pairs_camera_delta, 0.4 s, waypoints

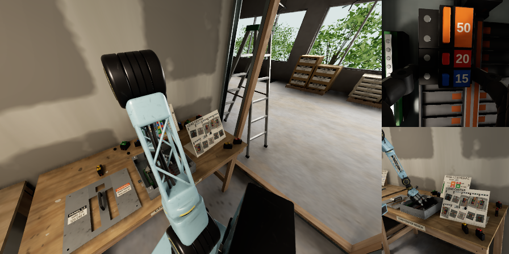R -237 290 913, -12 59 80, 81 -41 41, 74, tips 0 -49 175, 30 105 172, 0 48 178, -30 95 176. Base. Camera 836, 0 -83 -56

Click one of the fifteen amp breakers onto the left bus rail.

position x=+5 y=-14 z=-15 rotation rx=+0.3 ry=-0.3 rz=+0.2 grip=+15 thumb thumb_x=+0 thumb_y=-10 thumb_z=+0 index index_x=+0 index_y=+10 index_z=-7 middle middle_x=+0 middle_y=+9 middle_z=+0 ring ring_x=+0 ring_y=+16 ring_z=-9 | base forward=-1 left=+0 turn_left=+0.0
